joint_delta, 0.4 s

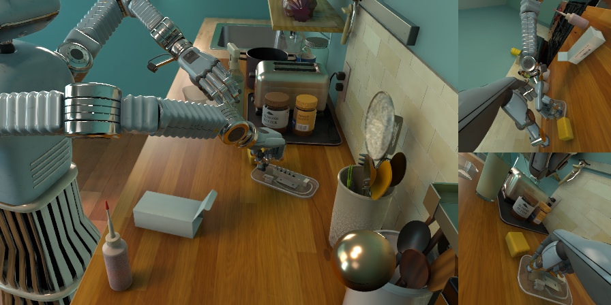R joints 109 26 -106 65 134 -22 -21, 638 172 33, 0 0 -100, 49 87 0, 0, tips 19 77 126, 18 99 127, 7 69 80, -9 64 61, -21 62 54. L joints 54 115 -42 137 70 -20 13, 494 219 175, 48 21 -85, -64 74 -18, 102, tips 16 -30 127, 25 -148 128, 6 -148 128, -11 -149 122, -28 -152 106. Torso joints 344. Camera 762 -684 612, -21 82 -54, 96 27 3

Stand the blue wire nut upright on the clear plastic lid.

R498498492500509509492500t498502499i500496499m500500497r500500500l501500500 L500500500500502500499501t500500500i500499500m500500500r500500500
